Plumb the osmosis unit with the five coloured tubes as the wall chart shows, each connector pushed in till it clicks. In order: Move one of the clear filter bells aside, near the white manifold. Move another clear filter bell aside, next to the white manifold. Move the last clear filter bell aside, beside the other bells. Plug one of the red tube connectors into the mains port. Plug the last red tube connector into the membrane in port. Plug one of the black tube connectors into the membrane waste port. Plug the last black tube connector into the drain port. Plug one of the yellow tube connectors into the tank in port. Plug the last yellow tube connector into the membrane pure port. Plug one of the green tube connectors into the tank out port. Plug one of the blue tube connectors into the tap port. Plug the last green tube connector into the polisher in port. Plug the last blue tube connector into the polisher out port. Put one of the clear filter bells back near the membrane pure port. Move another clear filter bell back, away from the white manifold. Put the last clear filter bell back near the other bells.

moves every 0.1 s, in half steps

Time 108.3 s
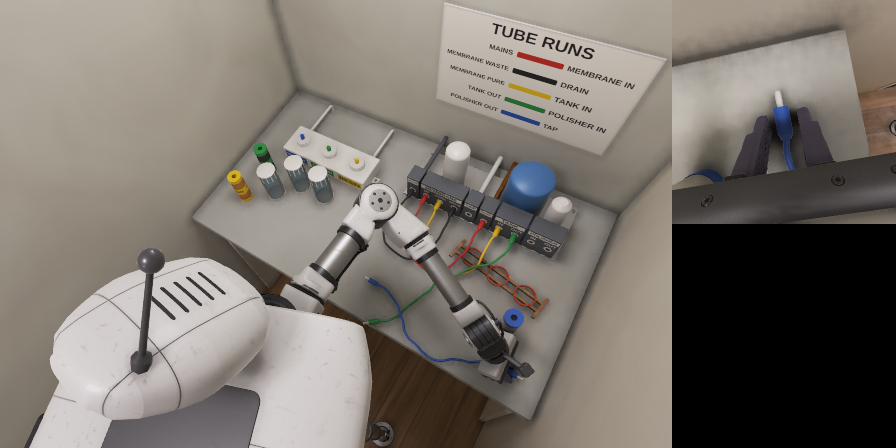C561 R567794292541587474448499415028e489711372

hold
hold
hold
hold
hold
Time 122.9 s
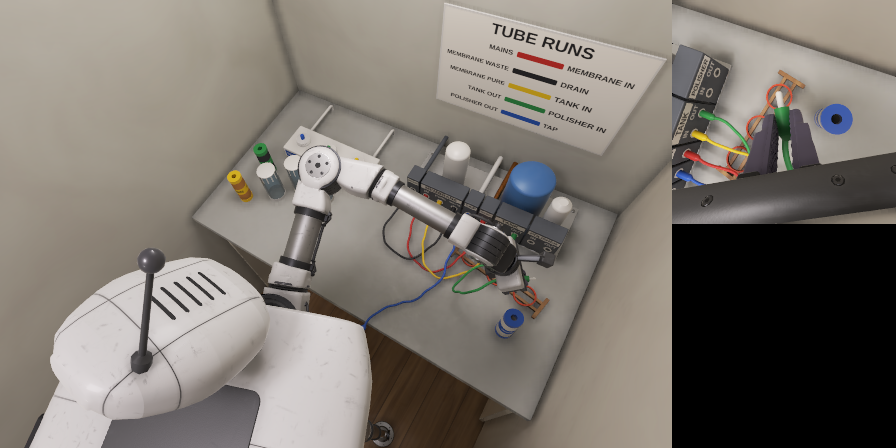C561 R572744338548587503506500400013e464683380

R545532588500430500500e549520490
R542548584502430501500
R536566573503436499500
R529578560503444499500
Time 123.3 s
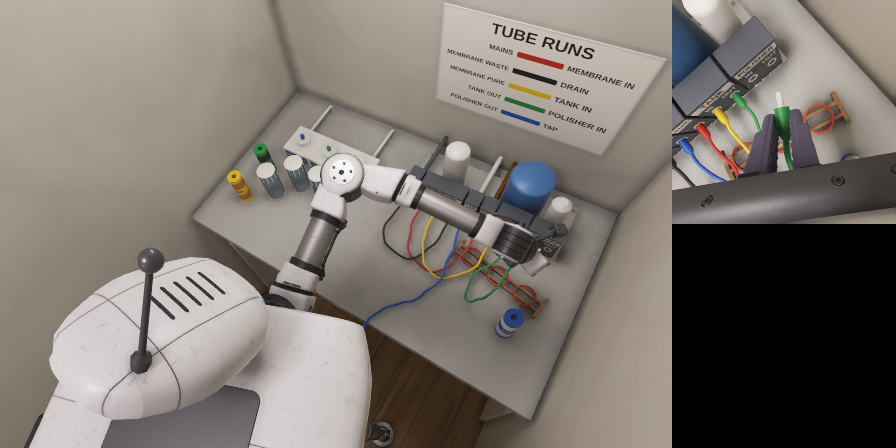C561 R581753355541587526553500415013e475688377

R521590550502452501500
R516596541502458501500
R514596531500466500500
R511590523500472500500
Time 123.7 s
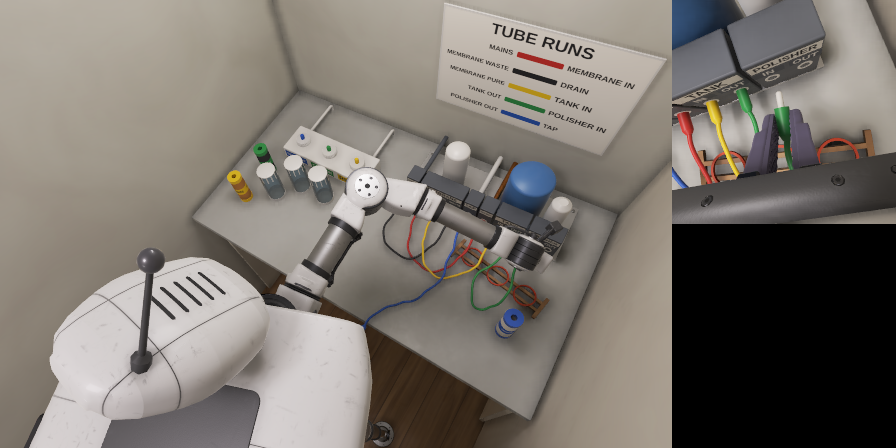C561 R586772364531587538577500436013e485698374

R506570516500478500500
R504548511500484500500
R502524505
hold
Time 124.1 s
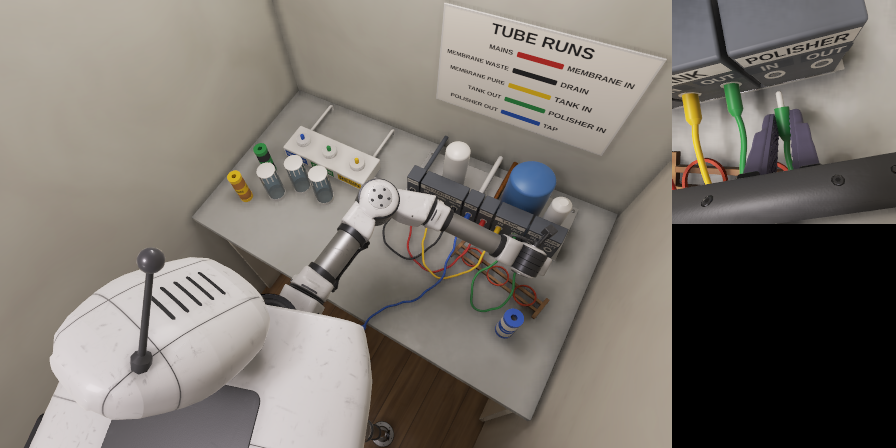C561 R587783367526587541584500446013e490705371

hold
hold
hold
R506498507499498502500
R510498516499496502500
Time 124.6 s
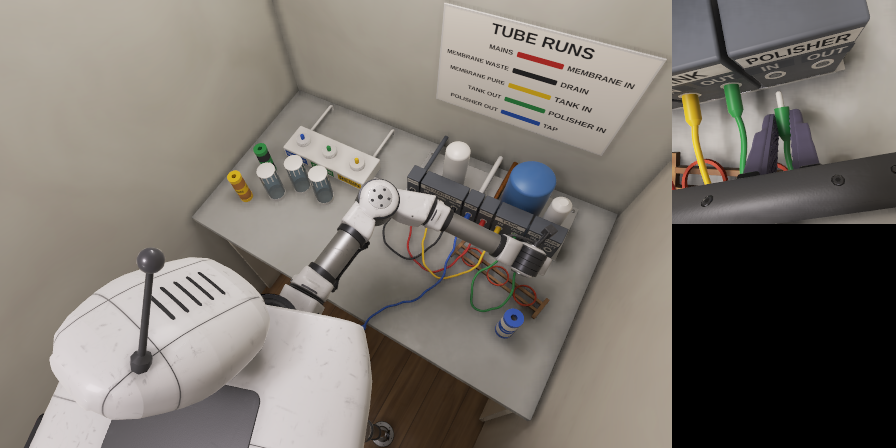C561 R587783368526588541584501446013e490705371

R512498517
R509500513498498499500
R507498512
R506500512
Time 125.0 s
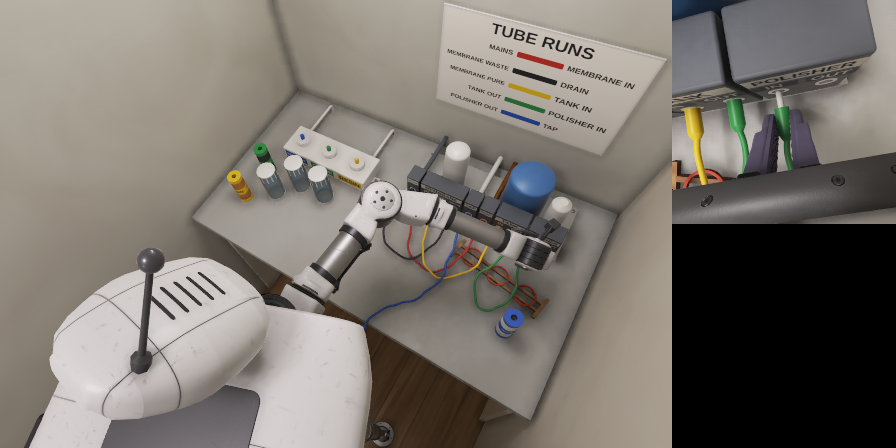C561 R589783371525588540585500447013e491706371

R506500507
hold
hold
R503500508
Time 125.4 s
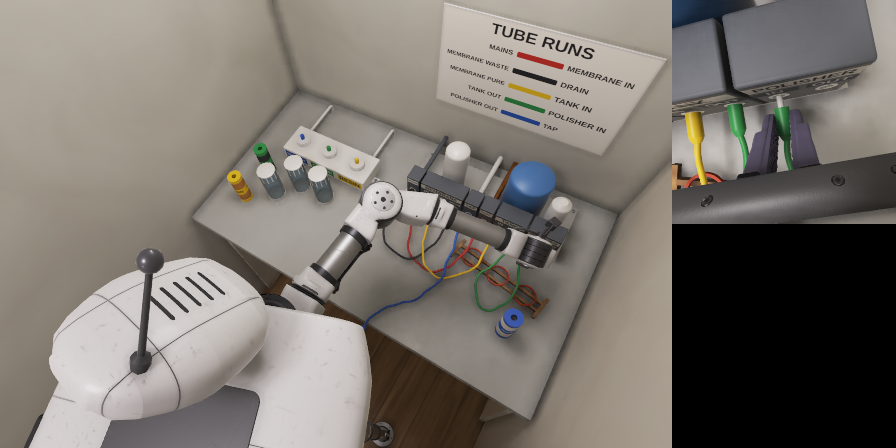C561 R590783371525588540585500447013e491706370

R507500512503500499500
R509500518
R511500519
R511500519504500497500
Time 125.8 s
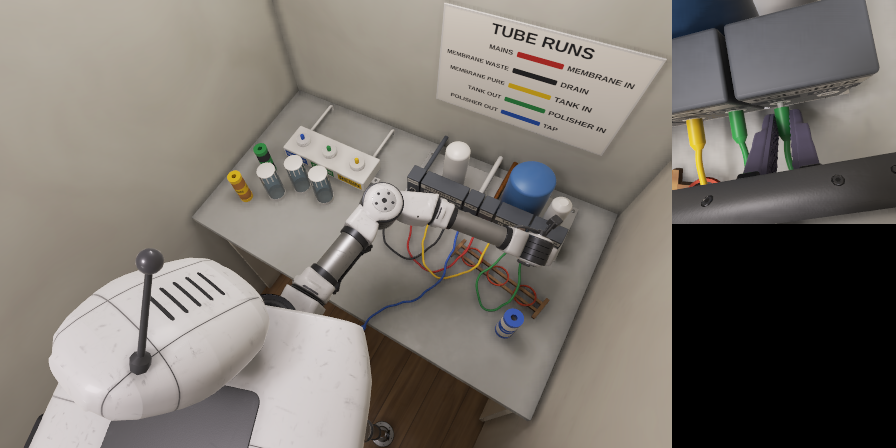C561 R591783373525588540585500447013e492707370

R513502524
R516502527
R514500527
R515500525506500496500
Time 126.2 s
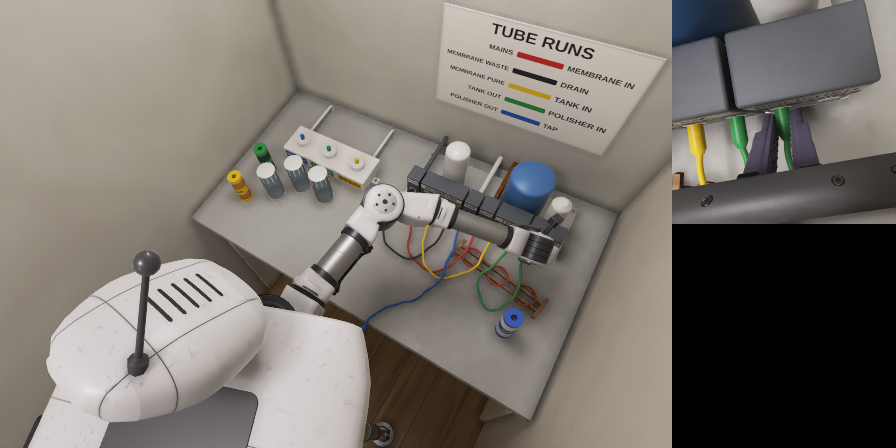C561 R592783374525588541585501447013e493707369

hold
hold
R509500518503500495500
R504500511502500496500
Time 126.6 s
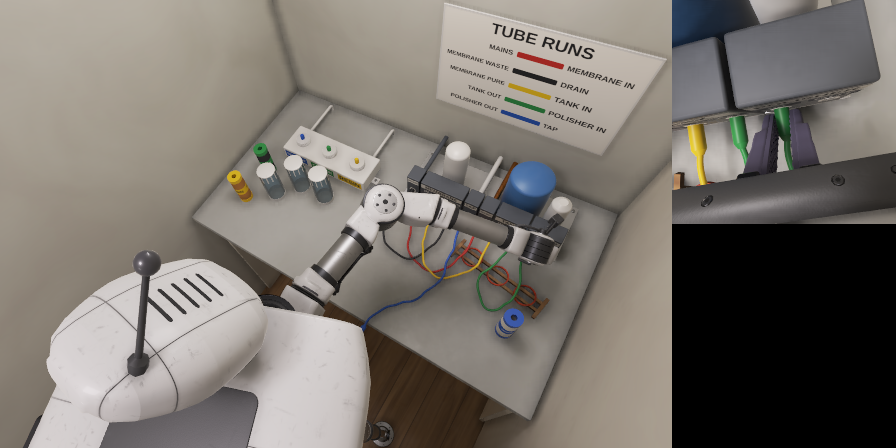C561 R592783374525588541585501447013e492707370

R499500502501498498500
R495500496500498500500
R495500496
hold
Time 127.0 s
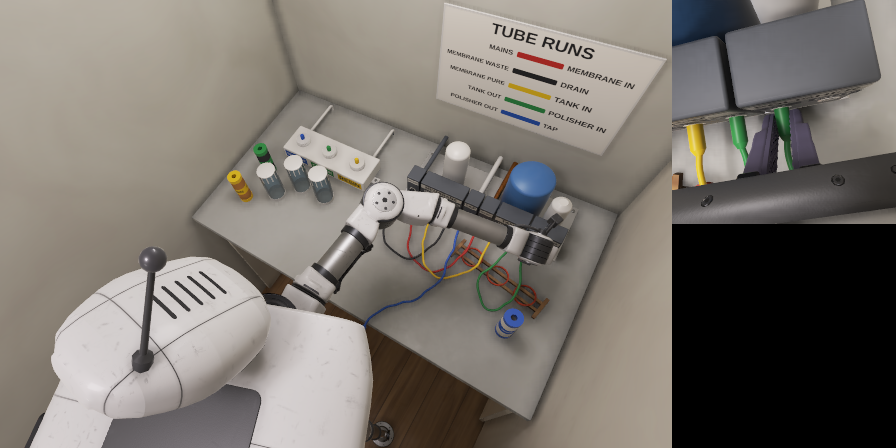C561 R592783374525588541585500447013e492707370

hold
R499500497499500502515
R500500500
hold
hold
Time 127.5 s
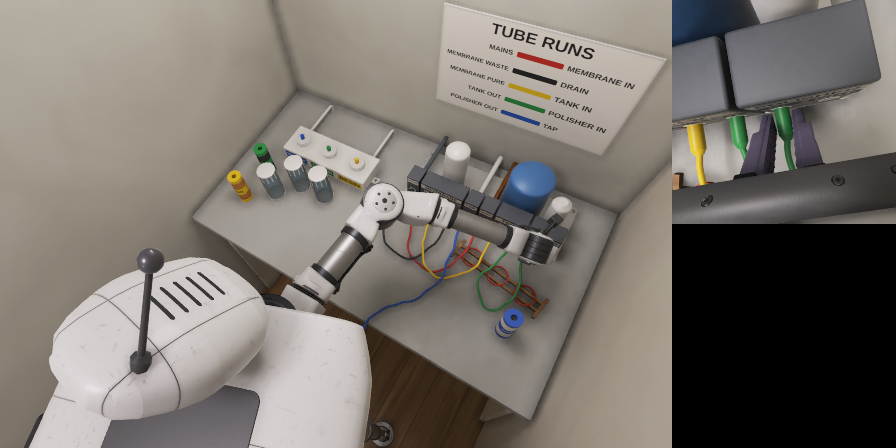C561 R592783374525588541585500447025e492707370

hold
R500500500
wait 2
R496488494500506500500
R490474484500512500500
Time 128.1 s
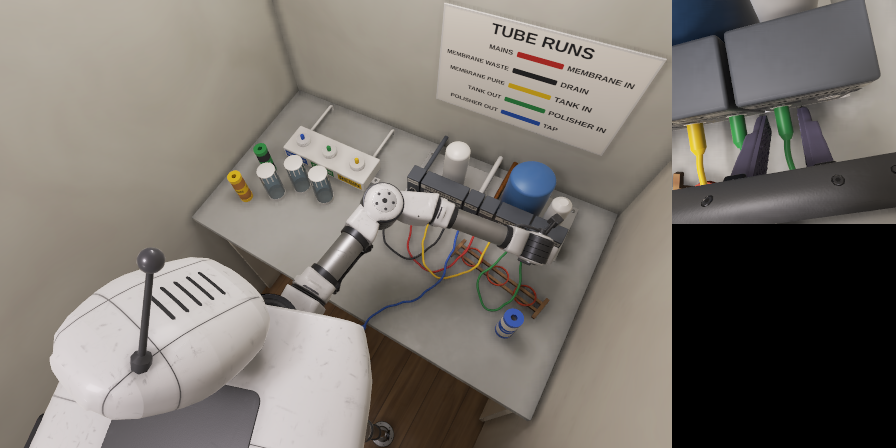C561 R591782373525588540584501446028e492707370

R475460473501526498500
R459456465499540497516
R442462459499552497500
R427476457500562500500e403466542
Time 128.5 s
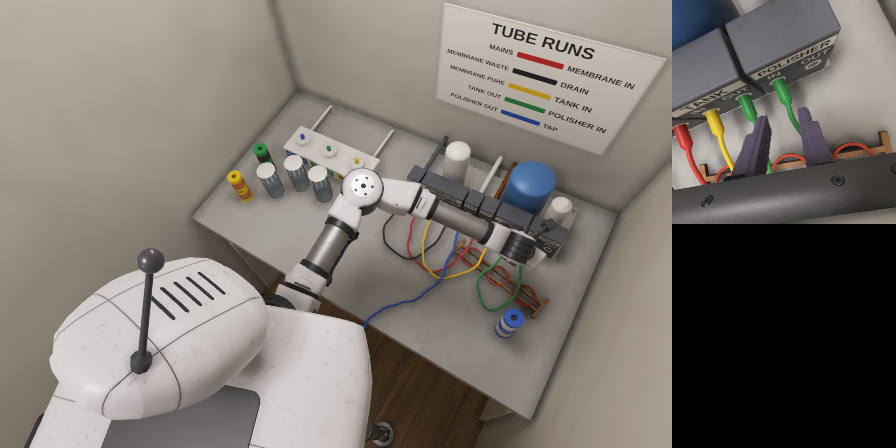C561 R583774367537587532567500426028e479699377

R419490455501568498500e395474539
R416498458501570498500e392480533
R414502457499570497500e392488527
R413504459499570497500
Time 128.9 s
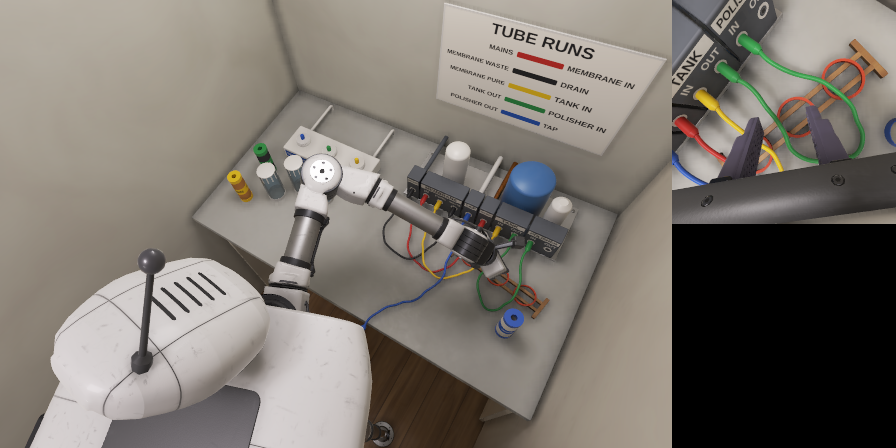C561 R566773358549586512523500403044e457695385

R411504458499570497500
R410506457499570497500
R408504456496570498500
R408504456496570498500
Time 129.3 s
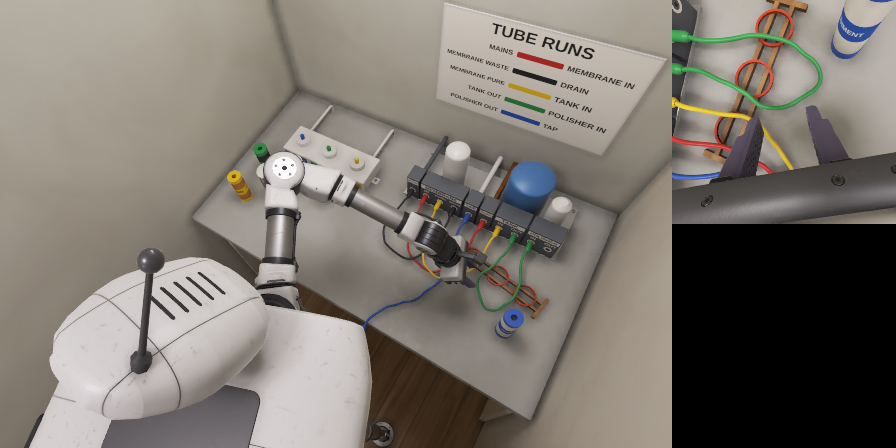C561 R546774350550585486473500404044e436693387

R410504457497570496500
R407504458497570496500
R405504457496570498500
R404502459496570498500
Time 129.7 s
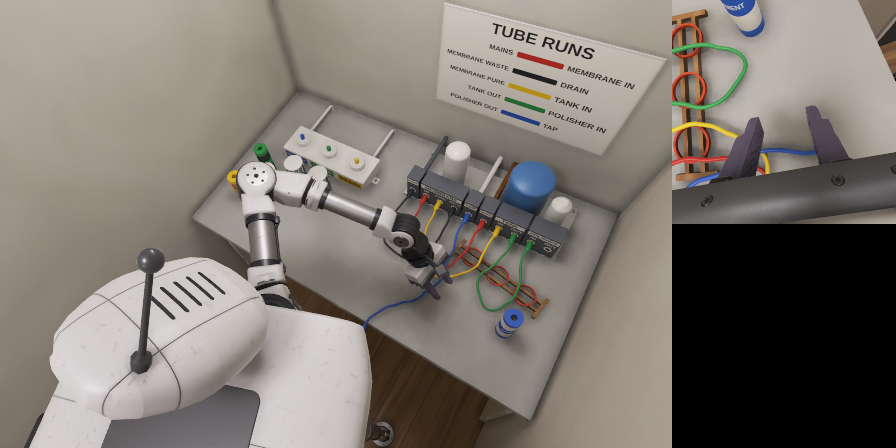C561 R526774341539584463430501429044e419701386

R402504458496570498500
R402504460496570500500
R401504462496570500500
R400502464496570500500
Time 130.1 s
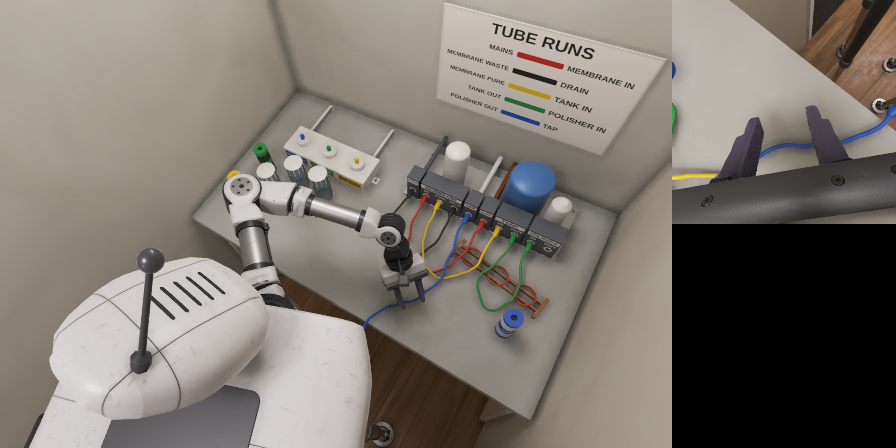C561 R506775334516583447404501472044e409709384

R399504466496570500500
R401504466495570502500
R404506468496570503500
R411508473496570503500
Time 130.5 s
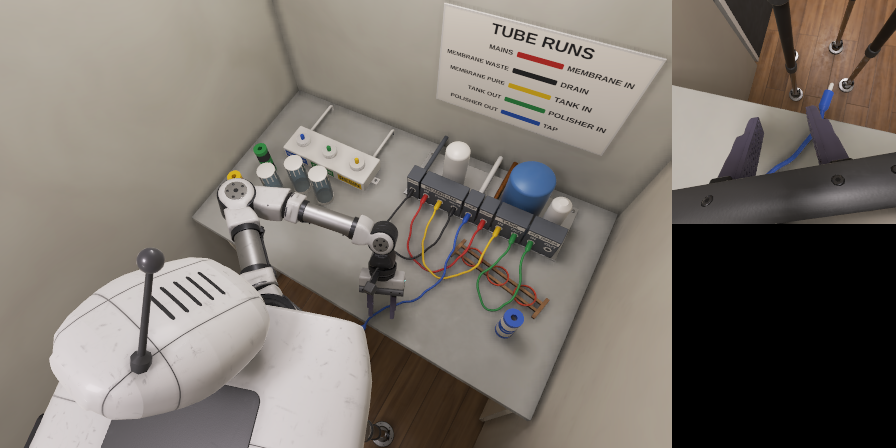C561 R485776327488582444402500521044e406710383

R425512480497568501500
R442516486497562501500
R465518495499546502500
R483516499499532502500
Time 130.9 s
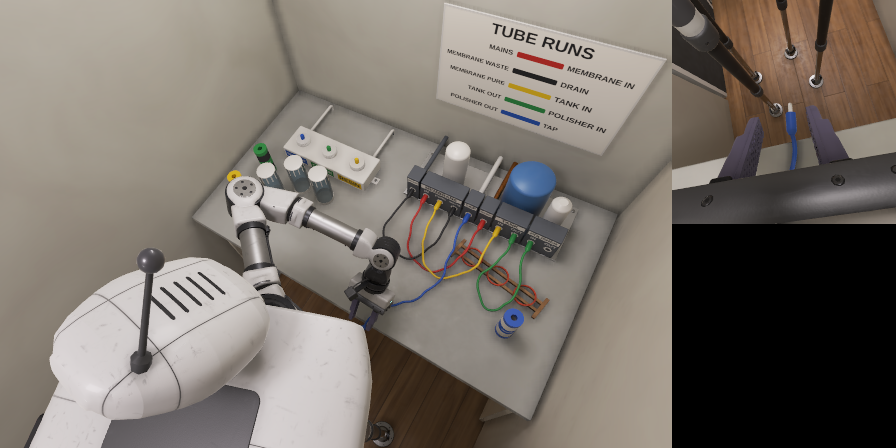C561 R472779324465581453420500560044e411711385

R494510499499516502500
R500504500500506500500
hold
R500500500
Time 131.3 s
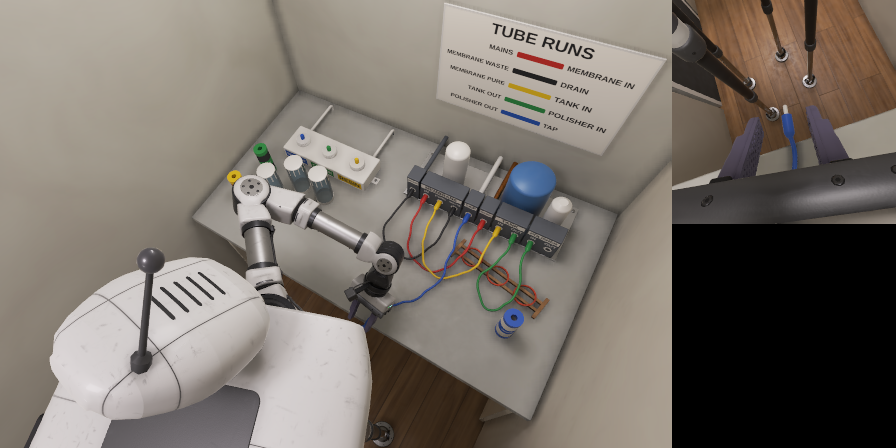C561 R472781324461581456425500566044e414712386

R500502500502500501484
R500512500506500496500
R499526497511500492500
R499542497516500485500
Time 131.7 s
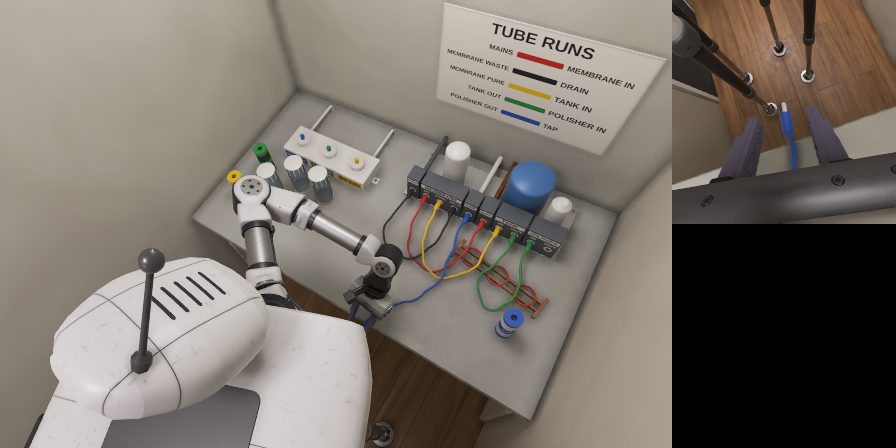C561 R471783324463583459425499566043e414712385

R500552496519498483500
R500548496516498485500
R501538498511500492500
R502532501
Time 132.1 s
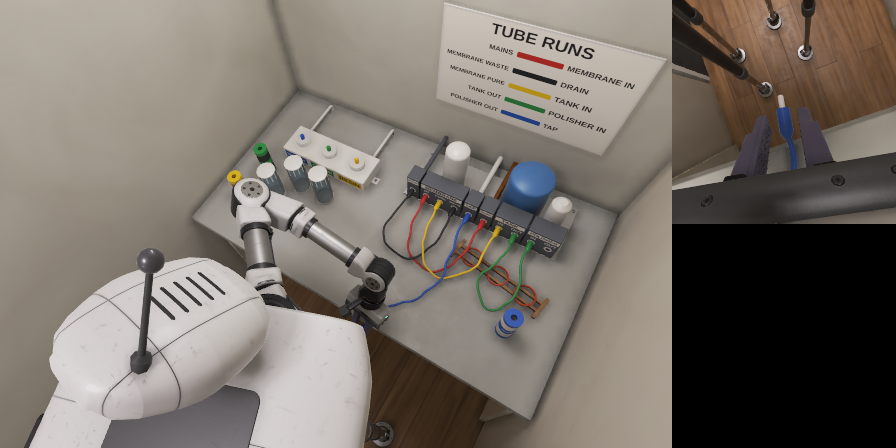C561 R471793323472591468425500566028e413714385

R500526500
R500516500
R500506500501500498500
hold
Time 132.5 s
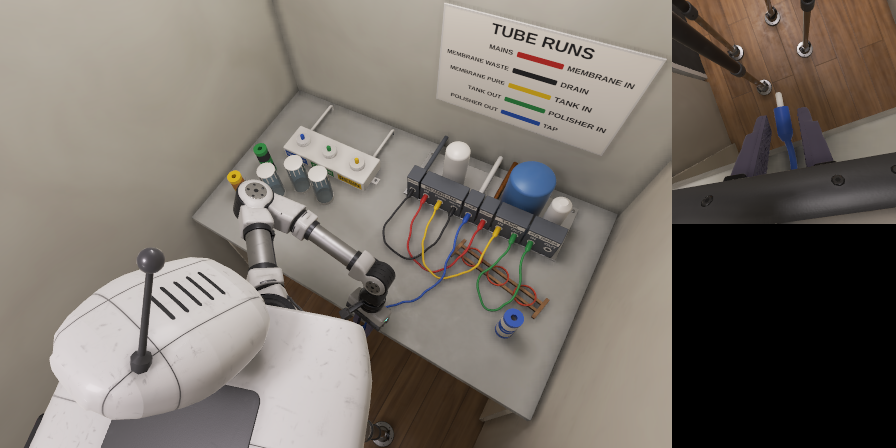C561 R471797323472591469425500566028e413716385

R500498500500500500472
hold
R500500500
hold
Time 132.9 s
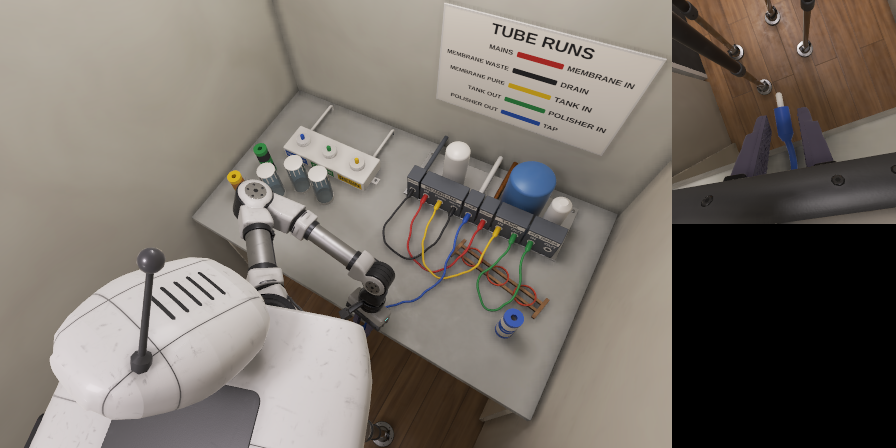C561 R471797323472591469425500566023e413716385

hold
hold
hold
hold
R505484503499498502500
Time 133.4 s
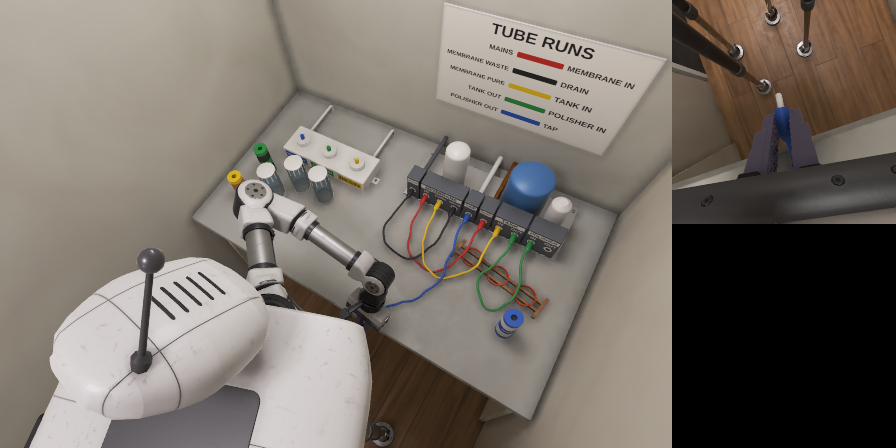C561 R471797323472591469425500566013e413716385

R514466504496494503500
R524444505494486504500
R535424505494478504500
R549408503493470506500
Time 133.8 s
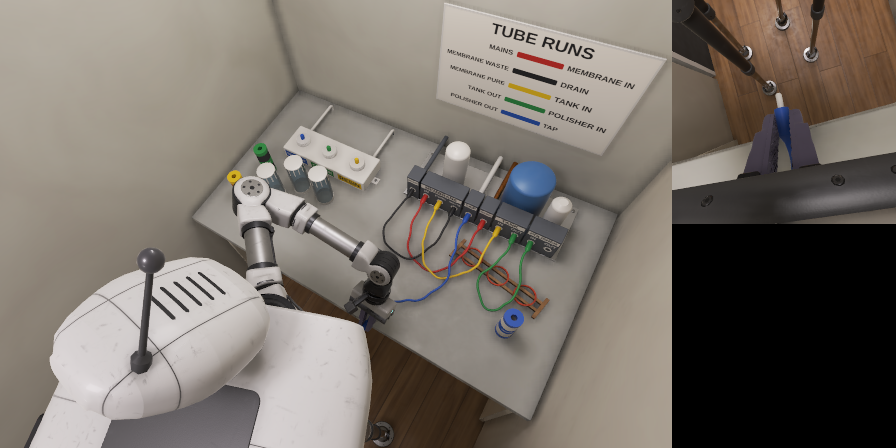C561 R476786324474589463419500558013e413712385

R560400500491460505500
R571400496492448503500
R576406494493438501500
R580418489495434502500
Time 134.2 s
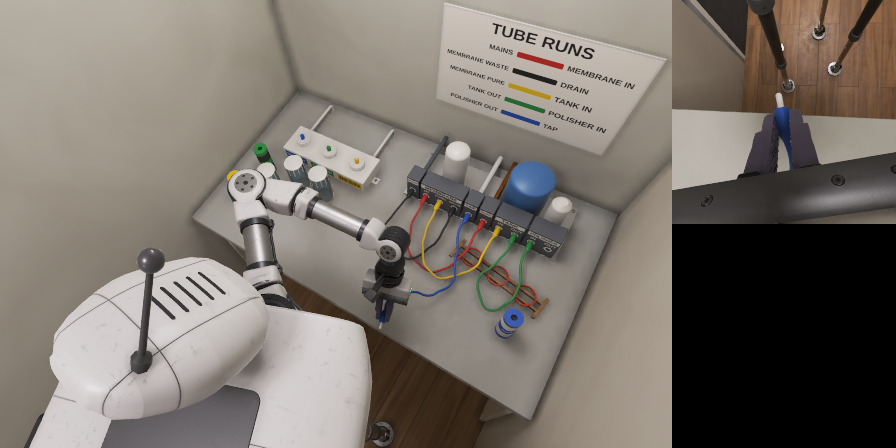C561 R490765323487587452404500526013e415705385

R578430488497432501500
R578440488498432499500
R577446488499432497500
R578452490499432497500
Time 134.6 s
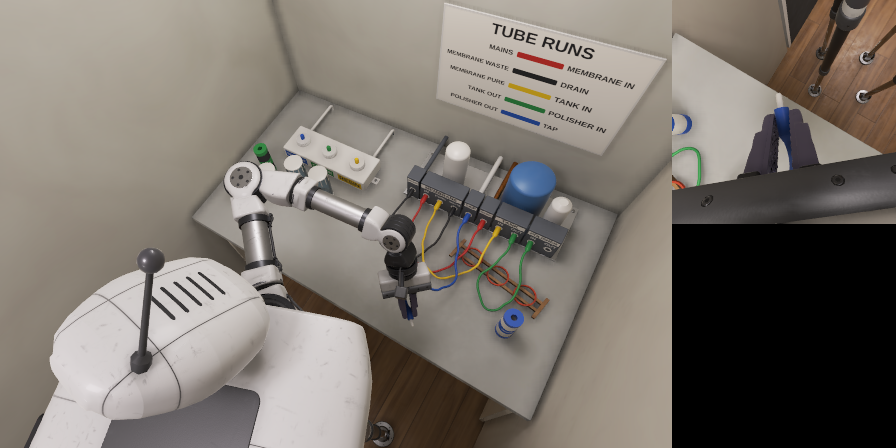C561 R507751320511586450403500477013e417695385

R580458496500432500500e521424488
R582466504500432500500e532420484
R583474511499432497500e536448490
R584484518499432497500e544482501
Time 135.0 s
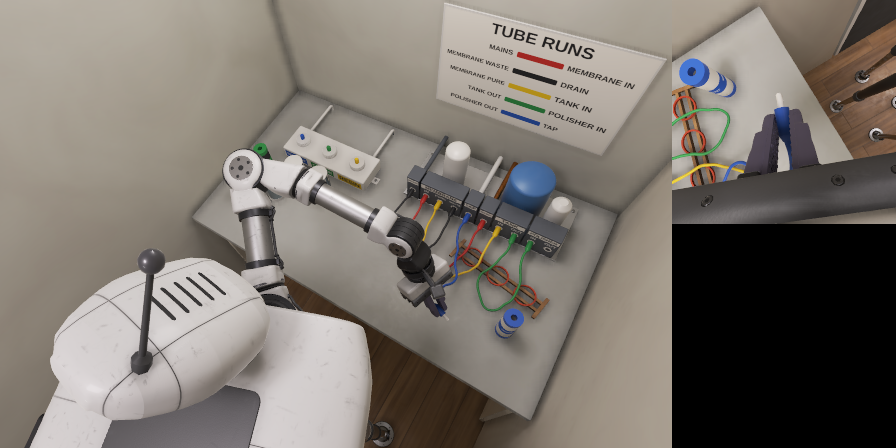C561 R524744320534586461425500434013e423681382

R588494524499432497500e557504509
R592506530499432497500e571510509
R595518538500430496500e580516509
R598530546502430496500e590516505
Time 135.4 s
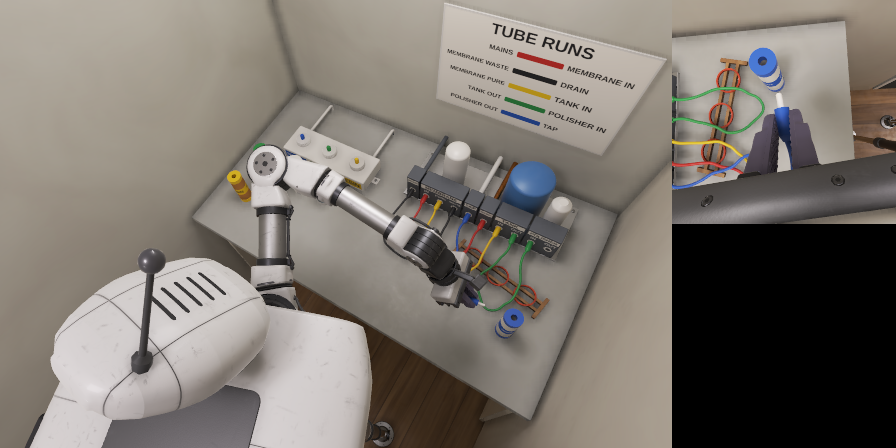C561 R543744325550585481466499406013e438683384

R601538552502432496500e601508497
R601544557502432496500
R601546559502432496500
R598548560503430495500
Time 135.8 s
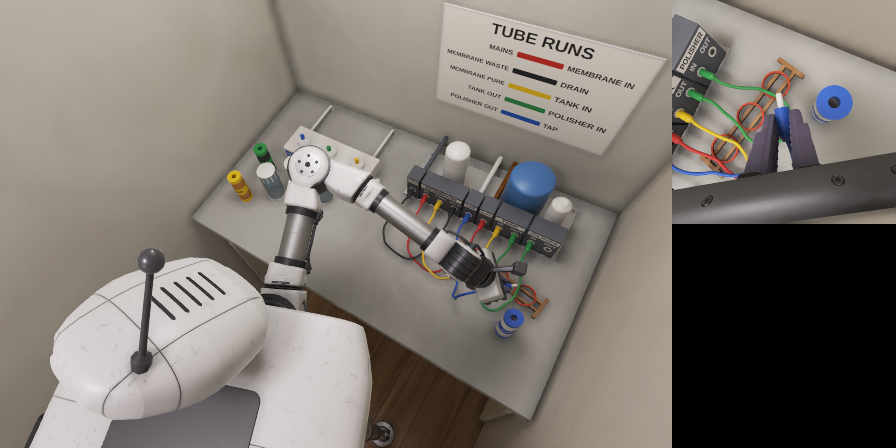C561 R565753336555583507515499401013e459685382

R595552561504432495500
R591558561505434498500
R583562559505438498500
R568566557504444497500
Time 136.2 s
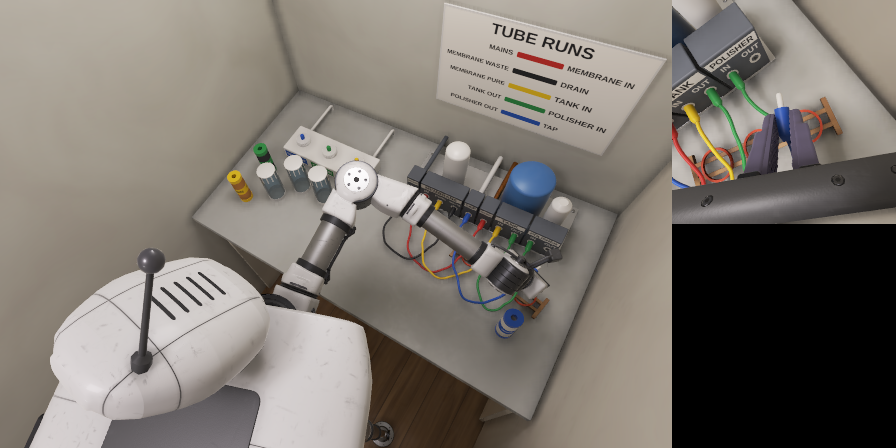C561 R585764348547582533559500419013e482694375

R557568553503452499500
R543570549503460499500
R532568544503468499500
R520556534502478501500
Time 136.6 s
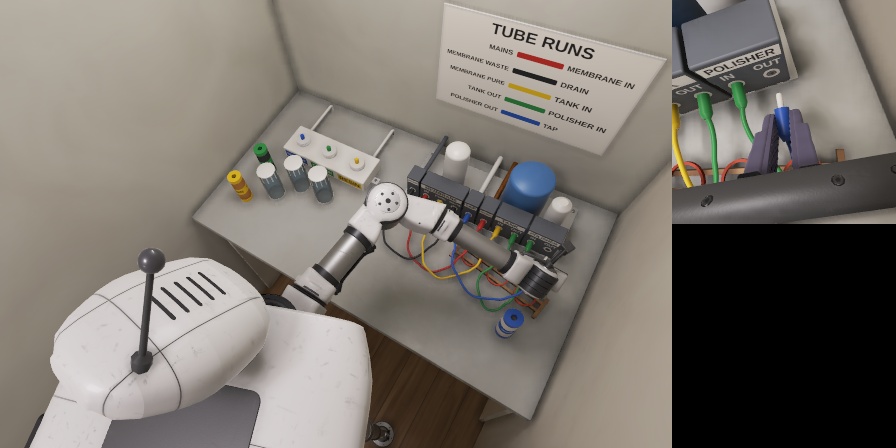C561 R595778358536581546580499440013e495705367

R511542523502486501500
R503522512502492501500
R500508504
hold
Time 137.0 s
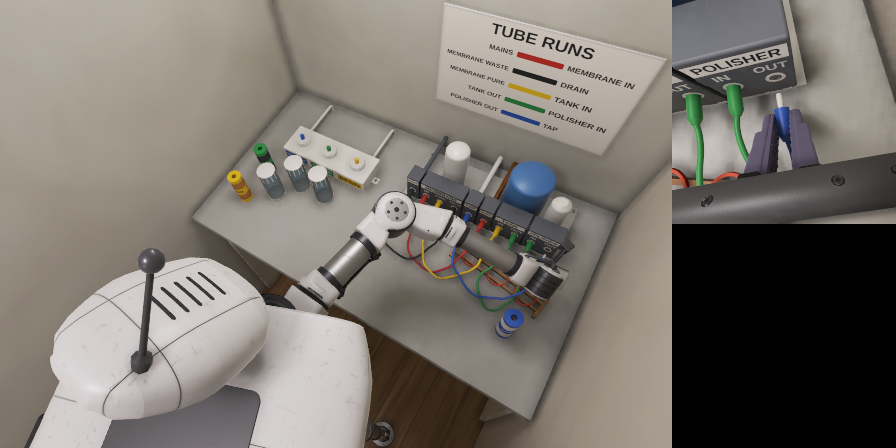C561 R597783361532581549584500446013e498709365

hold
hold
R505500509
R511500519499502502500
R512500521
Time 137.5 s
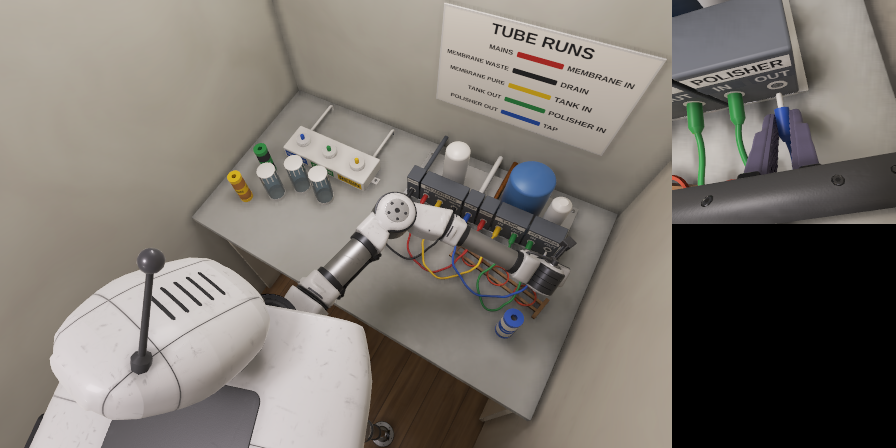C561 R598783363532581549584500445013e498709365

R509500518
R508500515
R509500513
R509500518503500499500
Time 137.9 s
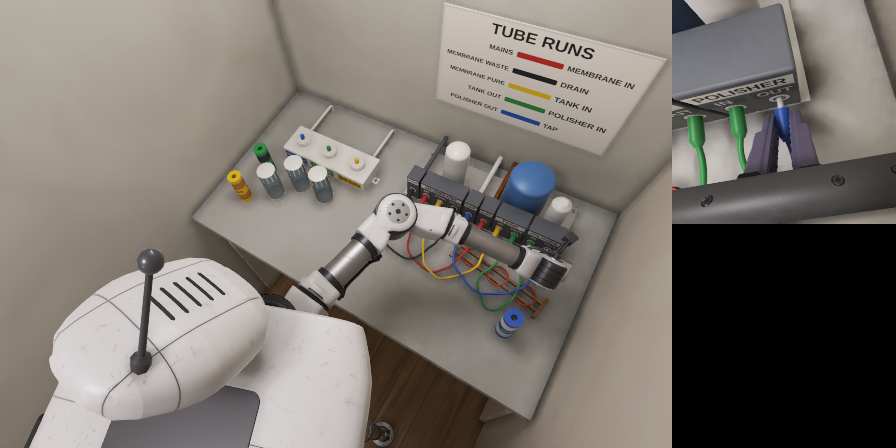C561 R600783366531582549584500445013e499710364

R511500519
R512500521504500497500
R514500522
R516500527
